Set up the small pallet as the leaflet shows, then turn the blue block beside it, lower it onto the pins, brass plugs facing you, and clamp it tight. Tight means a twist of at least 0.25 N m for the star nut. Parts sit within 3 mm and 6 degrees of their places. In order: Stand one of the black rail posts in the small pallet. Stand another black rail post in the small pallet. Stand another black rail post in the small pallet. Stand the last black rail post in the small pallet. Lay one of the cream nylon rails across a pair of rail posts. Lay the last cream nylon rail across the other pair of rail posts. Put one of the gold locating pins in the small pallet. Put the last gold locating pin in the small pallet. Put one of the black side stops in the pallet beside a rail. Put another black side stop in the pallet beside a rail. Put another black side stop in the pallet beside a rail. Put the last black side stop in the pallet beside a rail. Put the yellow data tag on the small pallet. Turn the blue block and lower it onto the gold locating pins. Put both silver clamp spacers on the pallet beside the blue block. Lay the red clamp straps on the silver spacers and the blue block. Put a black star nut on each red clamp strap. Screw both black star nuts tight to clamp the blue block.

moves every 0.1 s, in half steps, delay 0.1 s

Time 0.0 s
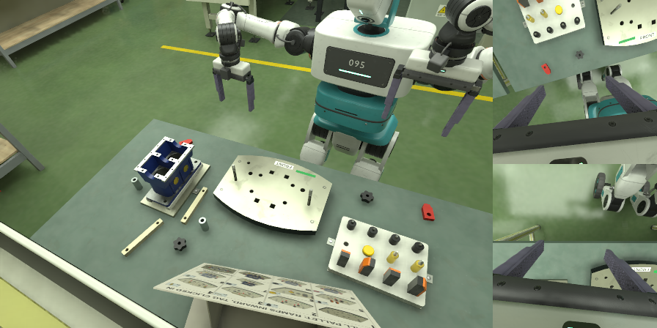C549 R477658463500600500583500444128e475605537 L596622379500600500417500556128e669569374

hold
R500502500 L500502500
Re500498500 Le502492498
Re500484502 Le503484494
Re503468505 Le503480492
Re505460505 Le503480494
Re505462505 L500500500e503482494
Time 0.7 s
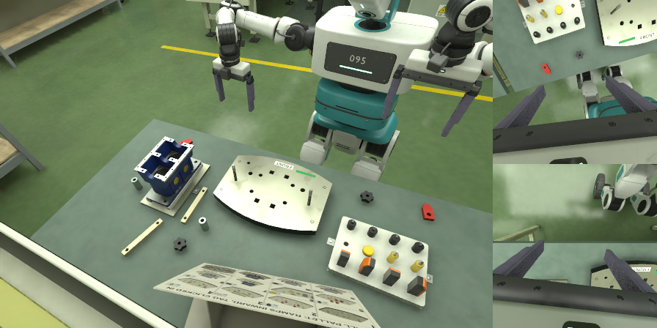C549 R477658463500600500583500444128e475602538 L596622379500600500417500556128e670566373

R500498500e504470503 L500498500e503484496
Re502482502 Le502490498
hold
hold
hold
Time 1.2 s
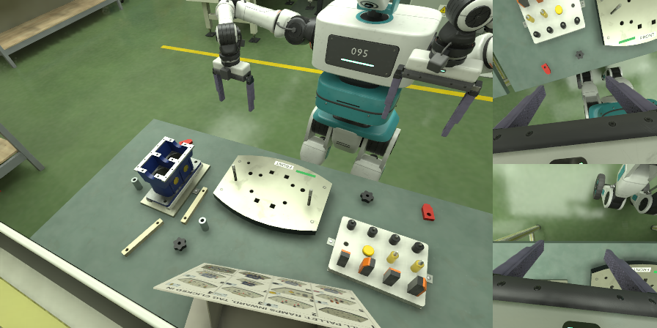C549 R477658463500600500583500444128e476595538 L596622379500600500417500556128e670563372

B497500493
B490500479
B482501463
R501500504 L499498504 B476501450
B472501440
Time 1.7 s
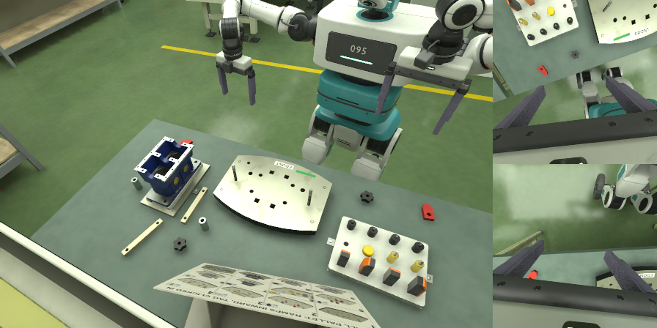C549 R479658474500600500579500439128e482595549 L592622382500600500421500561128e666563371

R500500502 B469502434
B468502431
B468502432
B471502438
B475502447
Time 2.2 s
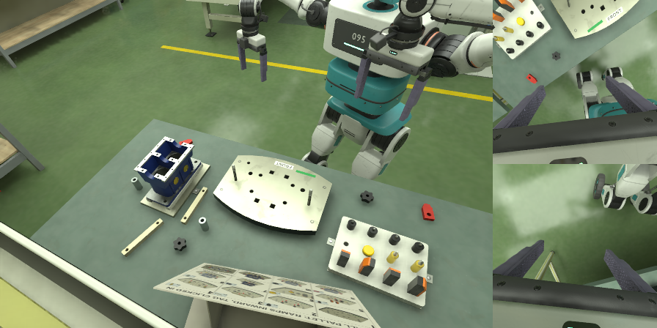C549 R494658516500600500561500421128e517594588 L581622399500600500438500579128e650563370

B481501459
R500500498 B488500473
R498500498 B495500487
L498502498 B506500491
R498500498 B520500481
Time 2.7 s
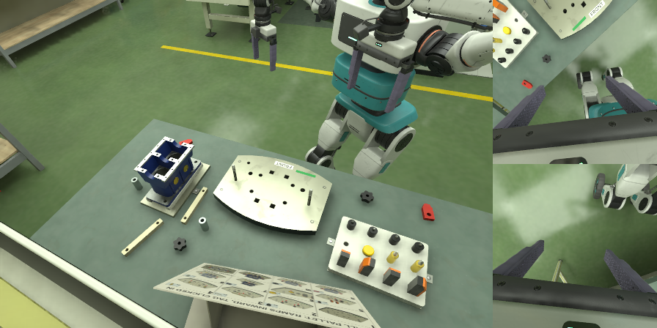C549 R507658537500600500550500413128e539594605 L577622409500600500450500587128e641563370

B534499465
R496504501 B545498451
B553497442
B557496438
R500500500 L498500502 B557496438
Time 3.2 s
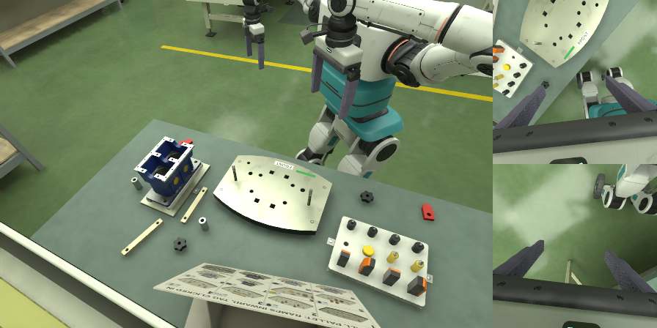C549 R496658545500600500535500406128e538594606 L543622407500600500465500594128e606563360

B553497442
B545498451
B534499463
L504498499 B520500477
R502498500 B507500493
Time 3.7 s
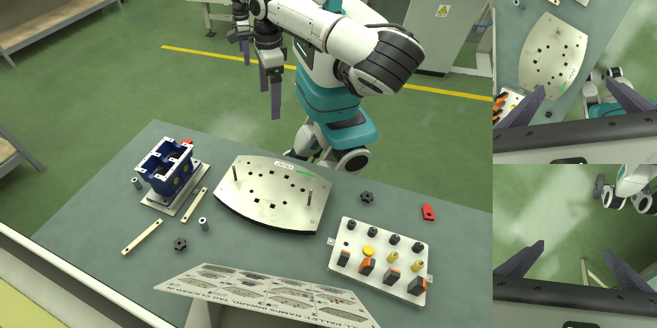C549 R484659556500600500517500401128e538594609 L505622412501600500483500599128e554563354

R502498498 L506498499 B501500507
B503500518
B507500528
L496502497 B511500538
B513500547
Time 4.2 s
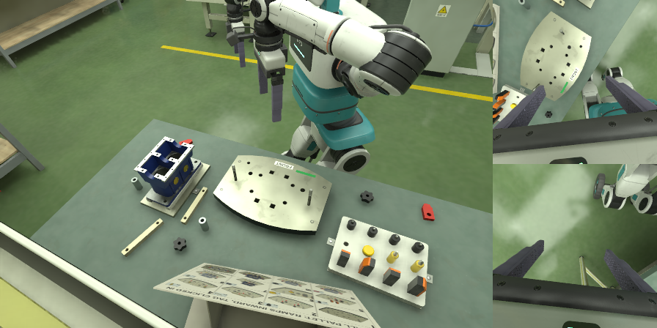C549 R477658550500600500522500403128e530595607 L507622408500600500477500597128e556563352

R498500498 B515501555
R498500498 B517501562
B519501568
B520501573
L502500500 B520502576
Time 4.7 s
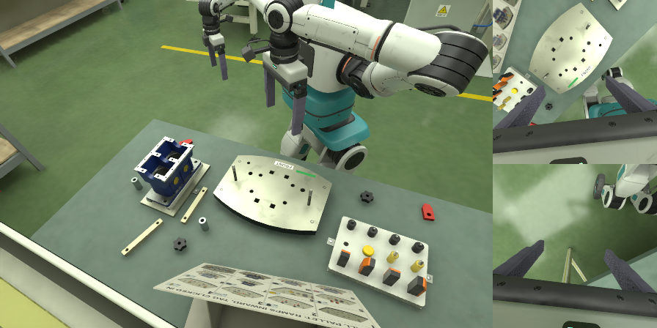C549 R454658523500600500544500410128e493597592 L516622392500600500455500589128e575563349

B520502577
B520501577
B520501576
L500500500 B520501573
B518501569
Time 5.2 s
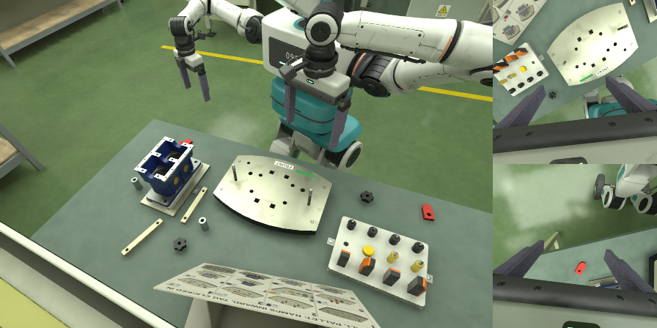C549 R435658483500600500569500427128e452597560 L533622375500600500431500573128e602563352

B517501563
B515501556
B513501548
B510501539
B507500529
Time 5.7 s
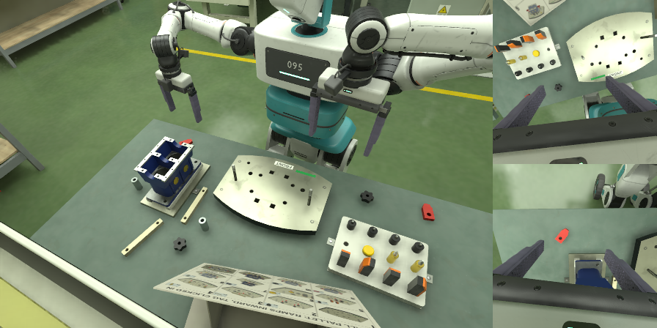C549 R428658453500600500582500443128e427597527 L547622367500600500418500557128e621563359

L498500502 B505500519
R500500502 B503500509
R500500502 L498500500
hold
hold
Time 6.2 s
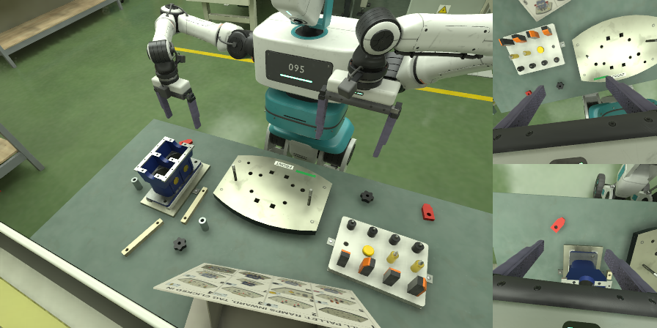C549 R428658443500600500586500448128e422596518 L551622365500600500414500552128e626563362

hold
hold
R495490491494504499500 L504512499500508498500
R489478480486510498500 L511526495501516496500
R482466469479514495500 L516542490503524496500
R479458463471518492500 L519556482503530496500
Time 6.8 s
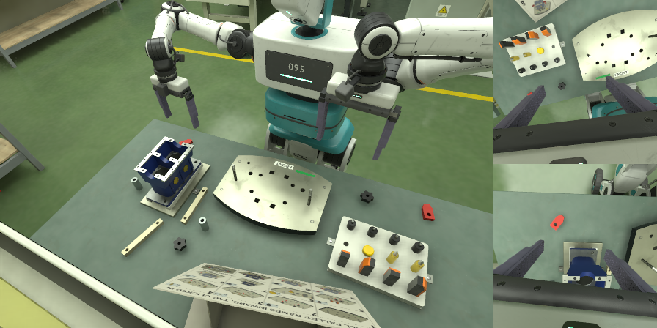C549 R427656441501600495584497445128e424593520 L552625365501600500418501557128e626564361

R478454452464524487500 L522574475498530498500e520540485
R476452442458526482486 L523586467496524501486e528546490
R475454432453526477500 L520594458493510503500e530552490
R474458424451526473471 L519602452491494505473e527552492
R472466413452524467500 L516606456493474505500e521554491
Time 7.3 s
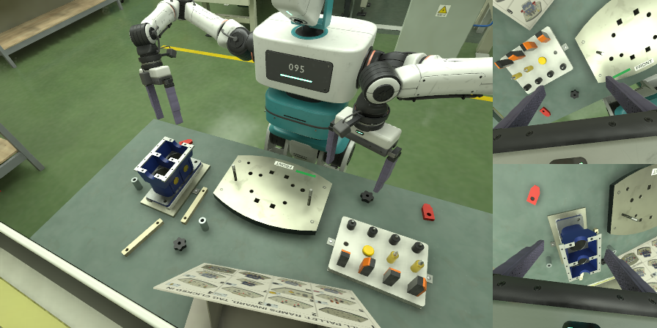C549 R421645429509593464570468436128e431587527 L557643358502600499432502573128e631576357

R473474405453522463484 L514604462495458503460e514560486
R472480395455520461500 L512594471497448504474e508560487
R474484387457516460486 L511580481501446504482e509546493
R476492383463512460500 L509562491504452503500e505532495
R476500382471510466486 L509546495504460501486
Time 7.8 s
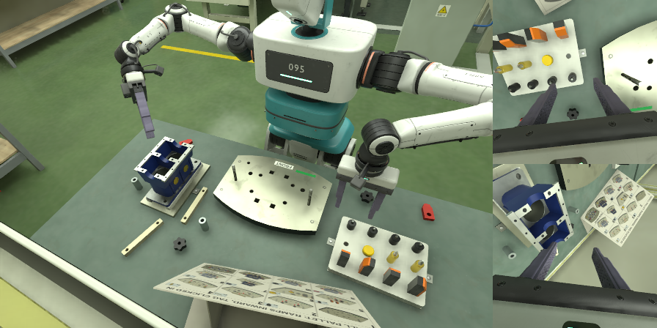C549 R413636400525558422533420451070e424599522 L561673348500600497410501543074e635591354

R478506382476506470500 L508534499504470501500
R482512384481502475485 L508524501504480501500e508524501
R484520387492500483500 L504512499502490500500
R486530389501498492500
R487544393514494504500e490526369
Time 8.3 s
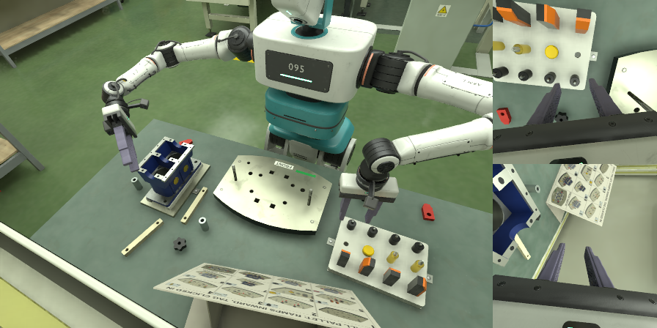C549 R407639368534534412508406466041e414622496 L563681347500600500402500519060e636597354

R487564403526490516500
R490584426538490528500
R495606451547488537500
R493610475551488542500
R493606493550486546500
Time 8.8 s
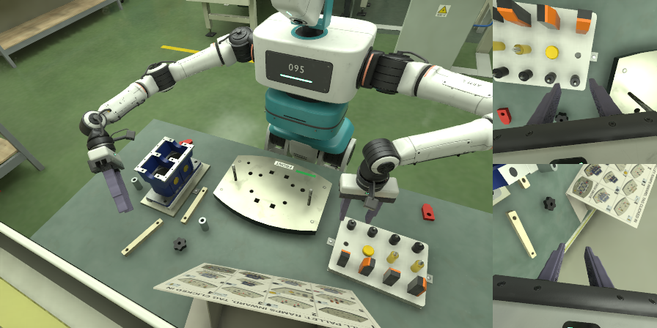C549 R403659345534561429526421445041e414623460 L563681347500600500402500519060e636597354

R492596503546484547500
R491584509542482546500
R490568513538482546500
R488554510534482543500
R489542508527482536500
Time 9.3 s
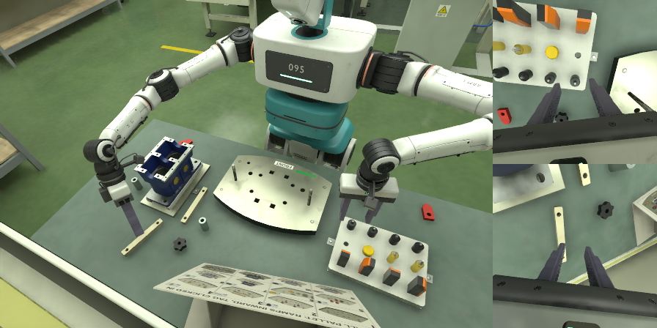C549 R401683346509593465561467428041e422618439 L563681347500600500402500519060e636597354

R493530509522484529500
R493522507517488523500
R495514503512492516500
hold
R500500502502500502500
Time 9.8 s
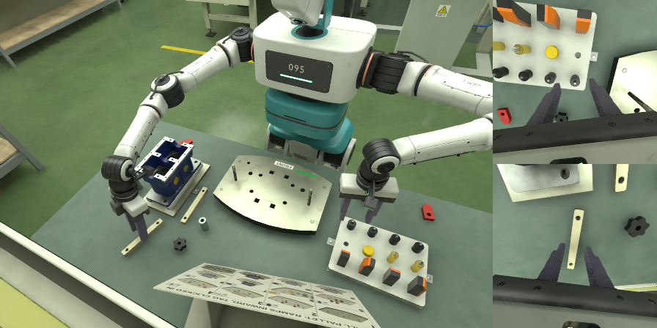C549 R399691347487598484575499434041e428617430 L563681347500600500402500519060e636597354

hold
R500500500
L500502500
L500510502
L500522502
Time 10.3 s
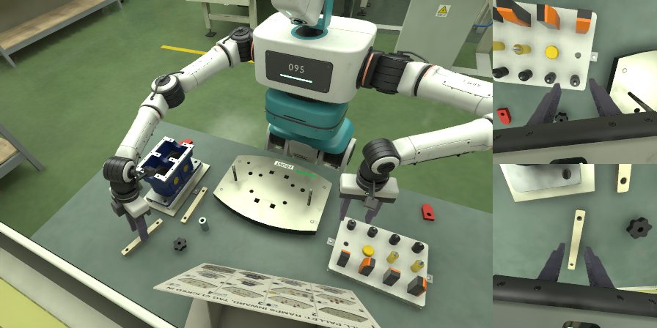C549 R399691348486598485575500434041e429617430 L563682347500600500402500519060e636597354

L500538500
L500548500
L500542500
L500528500500500502460
L500514500500500502460
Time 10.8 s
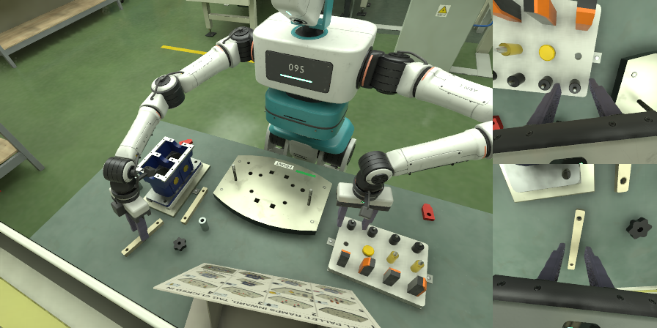C549 R399691348486598485575500434041e429617430 L563692347500600500402500519060e634600352

L500504500500500500460
L500500500
L500500500500500500460
L500500500500500500474
hold
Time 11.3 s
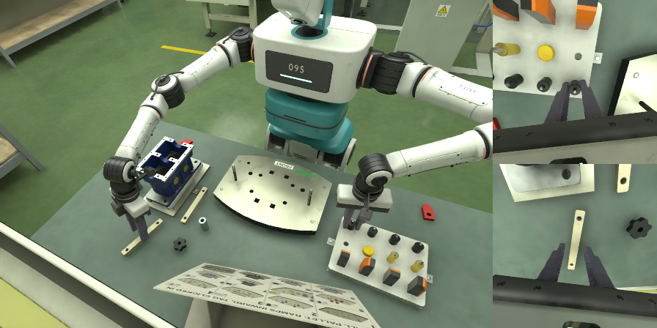C549 R399691348486598485575500434041e429617430 L563693347500600500402500519023e634600352

hold
hold
hold
L500496500
L500482500
L500462498
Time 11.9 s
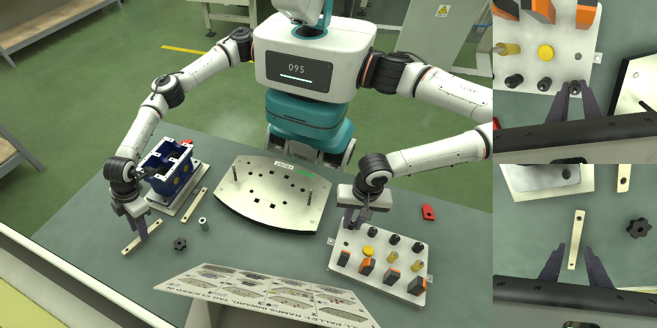C549 R399691348486598485575500434041e429617430 L563692347500600500402500519023e634600352

L500440500
L500418500e510476512
L500396500e512468514
L493386503500500500500e503462510
L463404517e469454490
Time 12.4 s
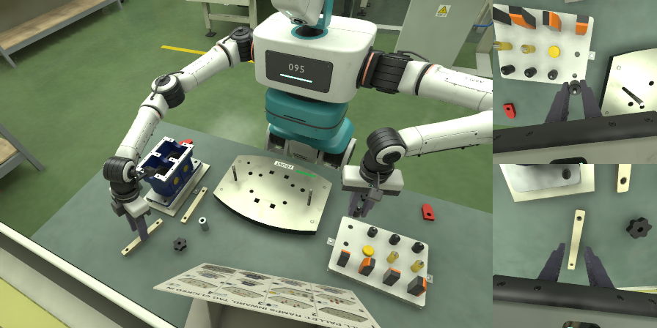C549 R399691348486598485575500434041e429617430 L563674347500600500402500519023e638595355

L429434532
L401468542
L388490549
L384502550e371460468
L384508552e370466479
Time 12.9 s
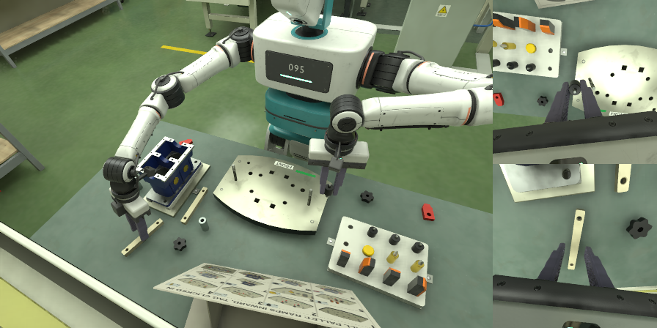C549 R399691348486598485575500434041e429617430 L540658358501600500402501519023e617582347

L384508552e370478490
L384508552e373488500
L382508552e373496510
L384512550e376502521
L384516550
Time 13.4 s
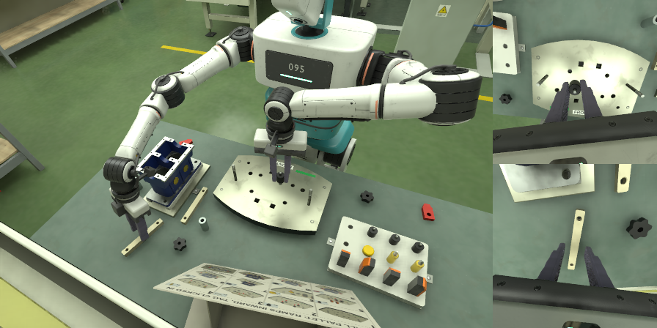C549 R399691348486598485575500434041e429617430 L509661372501600500402501519023e580576346

L390528547
L425562532
L462590513
L486582502
L494556497e486526500
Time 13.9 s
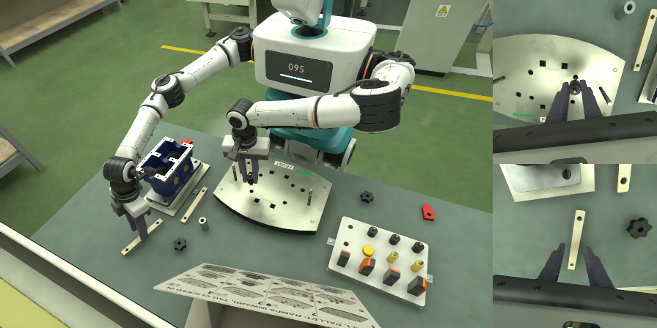C549 R399691348486598485575500434041e429617430 L488676382501600500402501519023e554584352

L498528498e494508501
R500500500
hold
hold
L502506500
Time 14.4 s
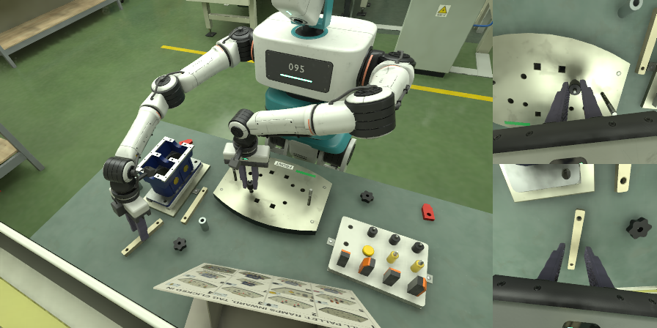C549 R399691348486598485575500434041e429617430 L488681381500600500402500519023e552588352

L502514500
L502522500
L500524500
L500522498
L500516498
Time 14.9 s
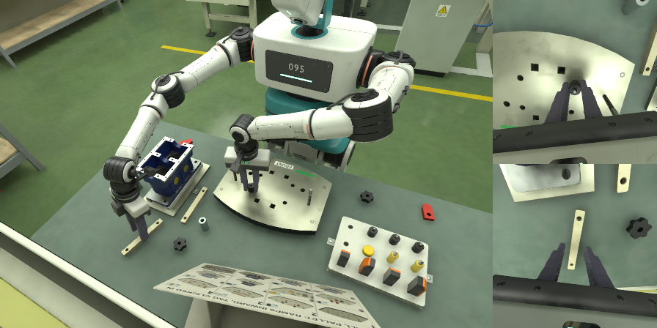C549 R399691348486598485575500434041e429617430 L488685382500600500402500519023e552590352

L500508498
hold
hold
L500502498500500500514
hold
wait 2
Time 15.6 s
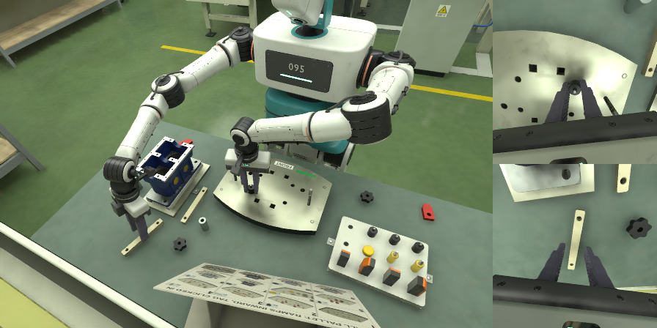C549 R399691348486598484575500434041e429617430 L488688382500600501402500519023e551591352

hold
L500500502
L500496502
L500476502
L500452500
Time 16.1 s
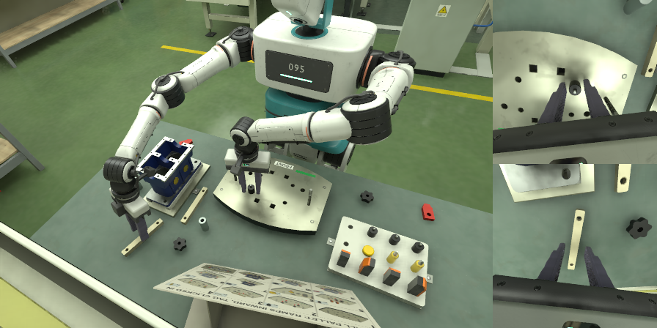C549 R399691348486598485575500434041e429617430 L488687381500600500402500519037e551591352

L502420498500498500500
L515400494500496500503
L556418476500486500500
L597454455500476498506e603458472
L619480446500470498500
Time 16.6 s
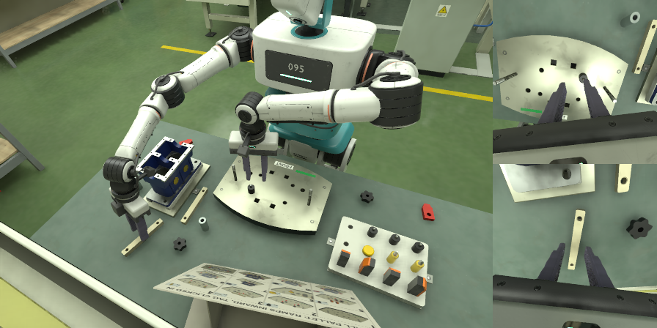C549 R399691348486598484575500434041e429617430 L497667378499600500401499511037e561580350

L623492445500468498500
L625500443500468498500
L625502443500468498500e638504497
L625502443500468498500e640510510
L625502443500468498503e640522522
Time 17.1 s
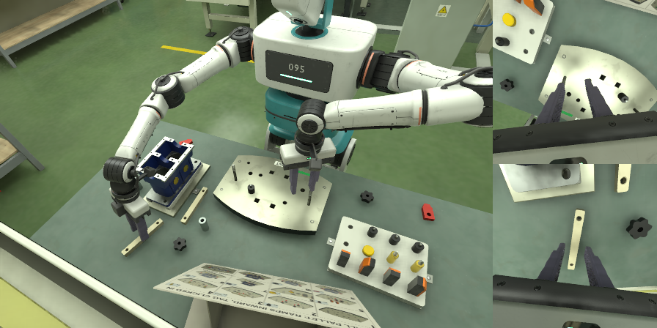C549 R399691348486598485575500434041e429617430 L527665363499600500401499485043e598577345

L627504443501468496500
L625504443501468496500
L625506445500468498500
L621516446500470498500
L599544456501476496500
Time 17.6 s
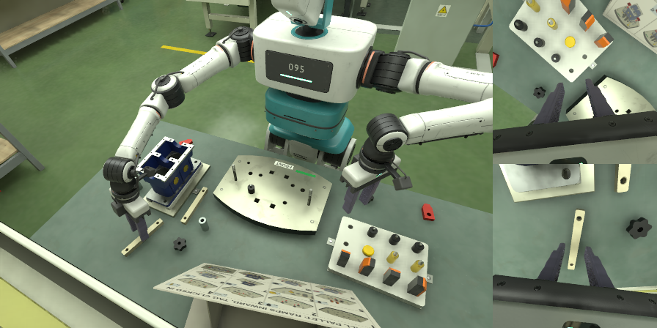C549 R399691348486598485575500434041e429617430 L564665347498600500412499453046e636589355

L573570468499482496500
L539572481499490496500
L515558494e506520501
L502532500e499514496
hold
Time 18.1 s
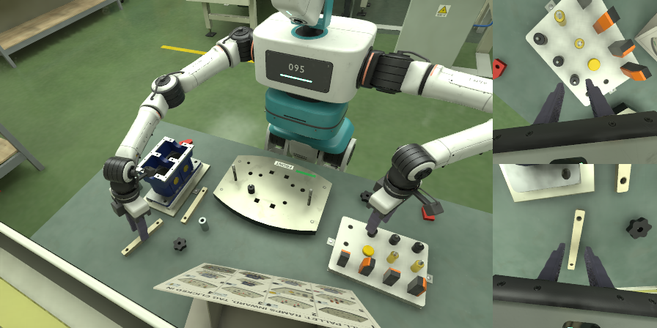C549 R399691348486598485575500434041e429617430 L577681341500600501417500444046e648602363

L500502500
hold
hold
L500510500
L500522500
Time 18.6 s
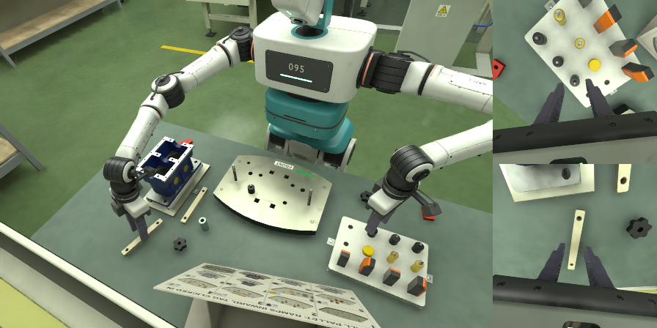C549 R399691348486598485575500434041e429617430 L577682341500600500417500444046e648602363

L502538500
L500548500
L500542500
L500528500500500502460
L502514500500500502460
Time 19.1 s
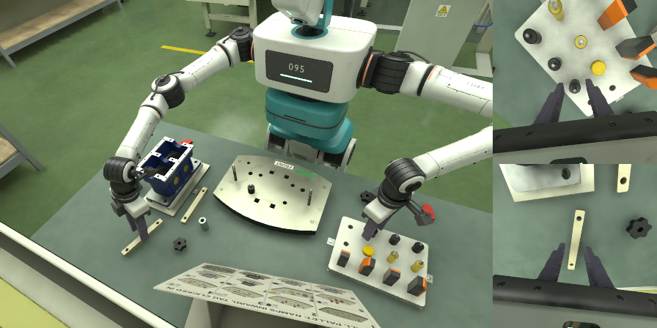C549 R399691348486598485575500434041e429617430 L577692341500600500417500444046e646604361

L500504500500500500460
hold
L500500500500500500475
hold
L500496500
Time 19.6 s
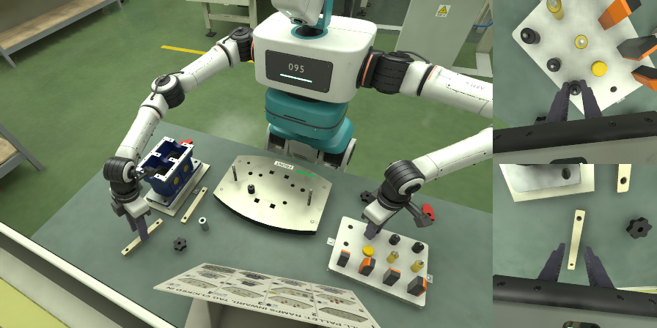C549 R399691348486598485575500434041e429617430 L577693341500600500417500444023e646604361

L500480500
L500460500
L496432501
L485414506
L451416521
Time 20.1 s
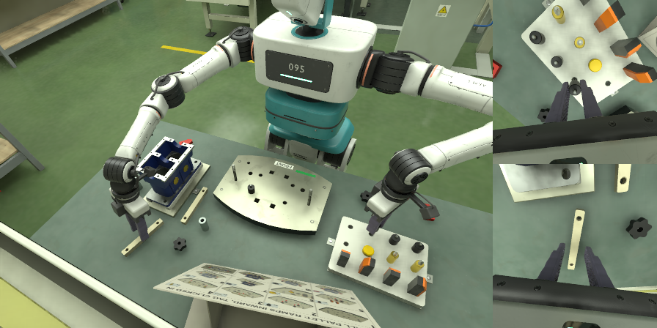C549 R399691348486598485575500434041e429617430 L576682341499600500417499444023e648603363

L412430538
L390442549
L384452552
L382460552e382442451
L381462554e378446462
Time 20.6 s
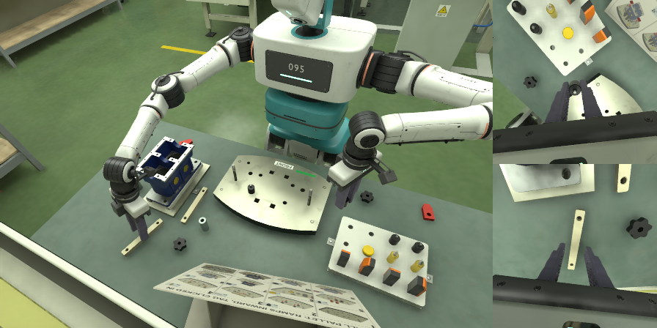C549 R399691348486598485575500434041e429617430 L550664353501600500417501444023e628592349

L380462552e372452476
L382470552e370460488
L392496547
L410530540
L447576521
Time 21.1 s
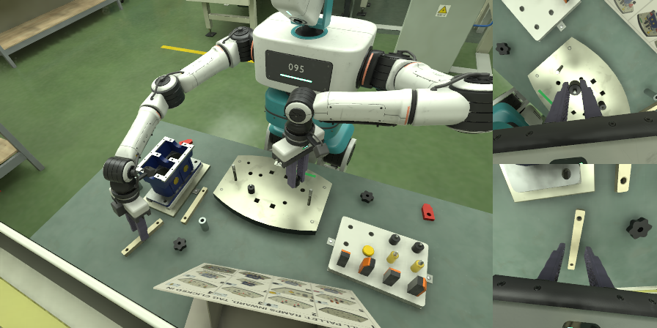C549 R399691348486598485575500434041e429617430 L520659367501600500417501444023e593580344

L481610505
L498598498e483544490
L500566498
L500532498
hold
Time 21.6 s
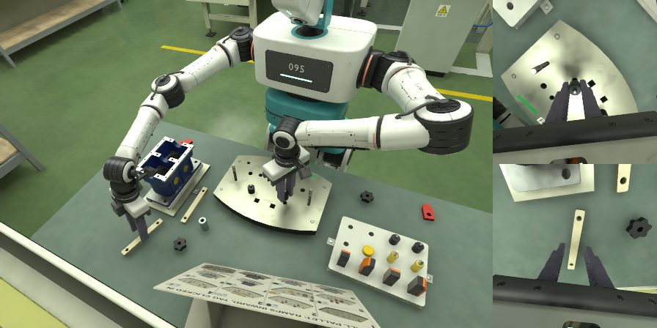C549 R399691348486598485575500434041e429617430 L515681369500600500417500444023e581589341

hold
hold
L500508500
L500516500
L500522500
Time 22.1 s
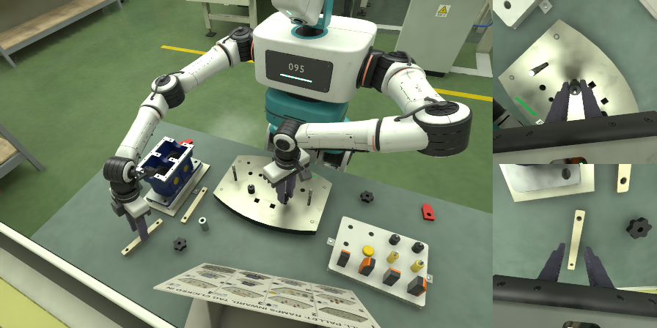C549 R399691348486598485575500434041e429617430 L515682368500600500417500444023e581590341

L502524500500498500500
L502520500
L500516500
hold
L500502498
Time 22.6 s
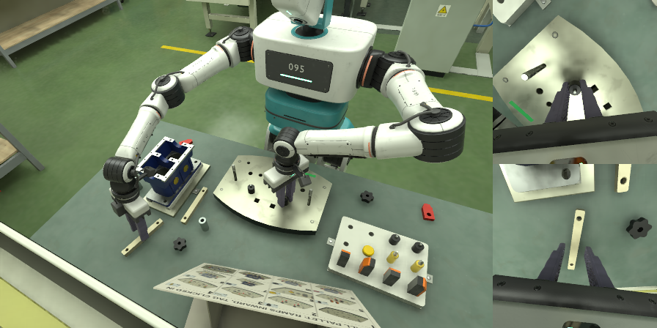C549 R399691348486598485575500434041e429617430 L515688368500600500418500443023e580594341

hold
hold
L500502500500500500514
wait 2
L500500500
L500488500
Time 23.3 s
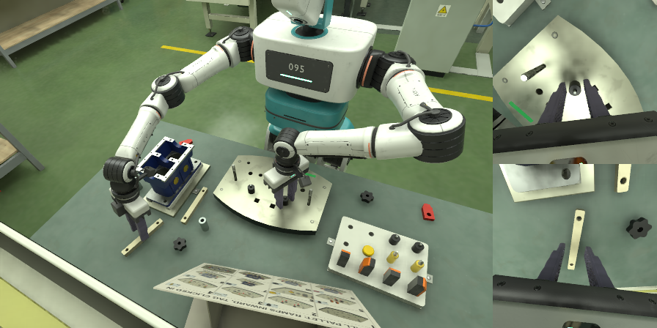C549 R399691348486598485575500434041e429617430 L515688368500600500418500443037e580594340

L500468500
L500440500
L500410500
L517404492e535448511
L549422479
